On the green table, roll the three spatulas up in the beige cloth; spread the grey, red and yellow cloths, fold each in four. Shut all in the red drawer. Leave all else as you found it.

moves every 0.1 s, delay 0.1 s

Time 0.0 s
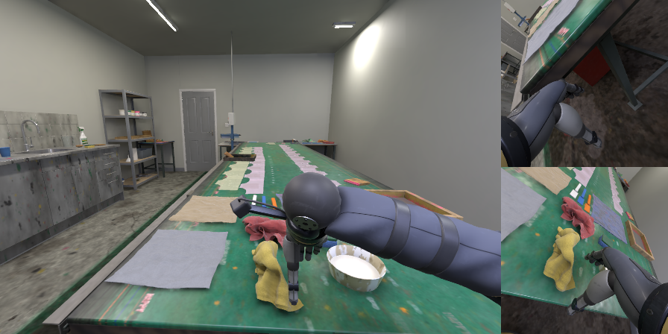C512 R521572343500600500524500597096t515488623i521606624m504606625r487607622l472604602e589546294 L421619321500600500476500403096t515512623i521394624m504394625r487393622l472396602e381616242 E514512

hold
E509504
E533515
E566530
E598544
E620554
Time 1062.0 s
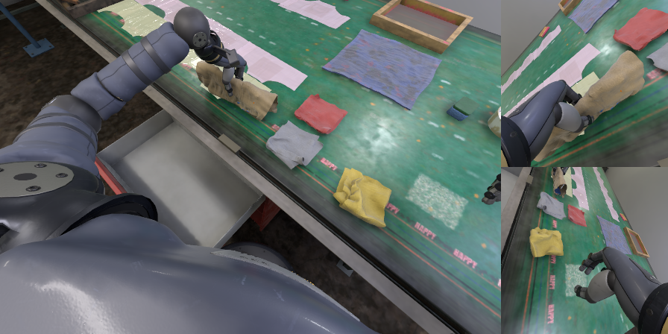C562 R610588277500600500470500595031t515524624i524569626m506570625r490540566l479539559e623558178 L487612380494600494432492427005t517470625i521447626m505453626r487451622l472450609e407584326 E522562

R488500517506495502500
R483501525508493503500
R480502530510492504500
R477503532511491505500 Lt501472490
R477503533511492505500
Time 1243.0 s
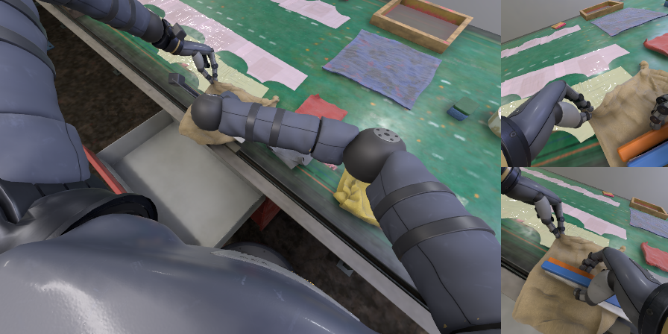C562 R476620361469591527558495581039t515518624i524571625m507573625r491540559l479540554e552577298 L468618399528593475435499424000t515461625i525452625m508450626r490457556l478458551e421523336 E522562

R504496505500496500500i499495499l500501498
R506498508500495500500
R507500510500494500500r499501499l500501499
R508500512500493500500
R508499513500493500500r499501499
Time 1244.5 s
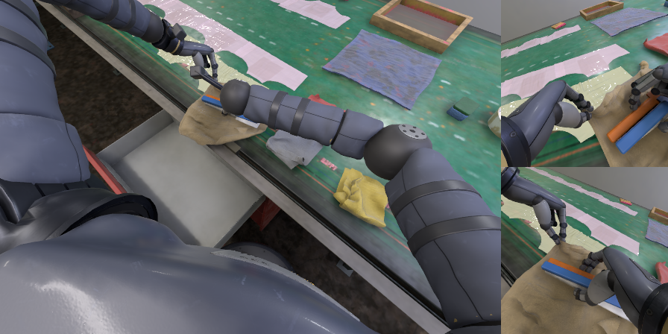C562 R482621371465591521541495591039t515518624i524571625m506573625r490543556l478542551e560575298 L468618399528593475435499424000t515461625i525452625m508450626r490457556l478458551e421523336 E522562

hold
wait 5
Rt501512499
hold
hold
hold
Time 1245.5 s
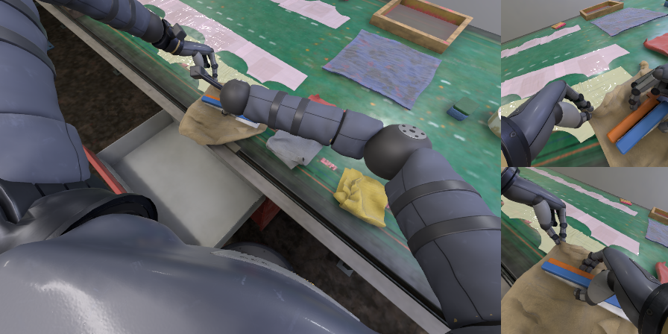C562 R482621371465591521541495591039t515518624i524571625m506573625r490543556l478542551e560575298 L468618399528593475435499424000t515461625i525452625m508450626r490457556l478458551e421523336 E522562

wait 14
Rt500507499i500497500m500495499
R500499500500500501500t500501500i500499500m500499500
Rt500499500i500501500m500501500
Rt500498500i500503500m500503500
Rt500497500i500504500m500504500
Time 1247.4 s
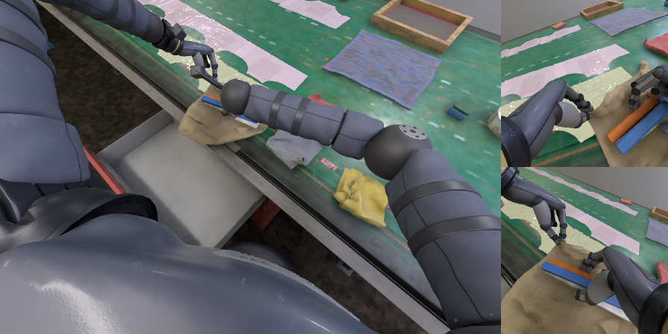C562 R482621371464591521541495591041t515517625i524572626m506573626r490543556l478542551e561575298 L468618399528593475435499424000t515461625i525452625m508450626r490457556l478458551e421523336 E522562

Rt500496500i500506500m500505500r500499501l500499501
Rt500498500r500499502
Rr500498506l501498505
R500499500r500499504l501499504
R500496499t500501500r500499507l501498504
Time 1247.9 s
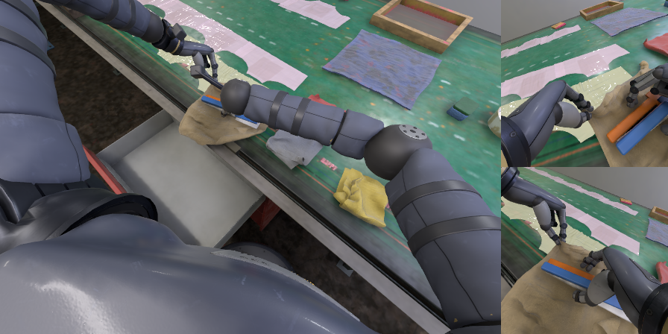C562 R482621371464591521541495591051t515513625i524579626m506579626r490542558l478540553e561575298 L468618399528593475435499424000t515461625i525452625m508450626r490457556l478458551e421523336 E522562

R500493499r500499505l501499503
R500491500r500499503
R501492501r500500502l500500502
R501495501
R502498503
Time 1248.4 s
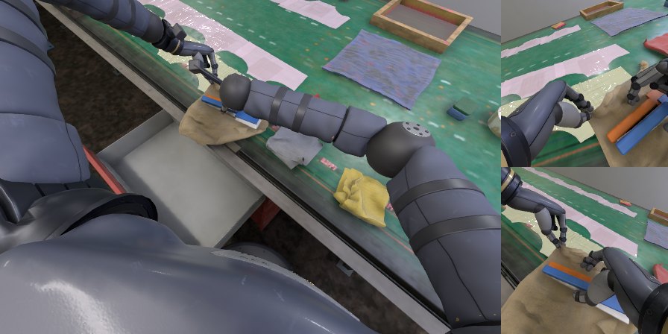C562 R482617371464591521541495591050t515514625i524579625m506579626r490540566l479538558e561574299 L468618399528593475435499424000t515461625i525452625m508450626r490457556l478458551e421523336 E522562

R503499506l500501501
R504500509
R504500509
R504500508
hold
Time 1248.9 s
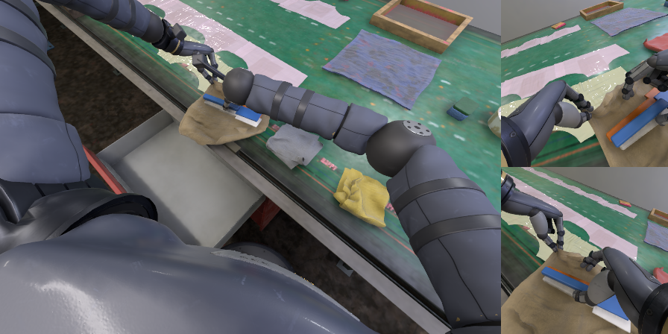C562 R484617374464591521541495591050t515514625i524579625m506579626r490540566l479539560e561573299 L468618399528593475435499424000t515461625i525452625m508450626r490457556l478458551e421523336 E522562

hold
hold
R500490499500498499500t500505500i500495500m500495500
R500481498500497499500e505487503
R505481497499495499500t500505500i500495500m500495500
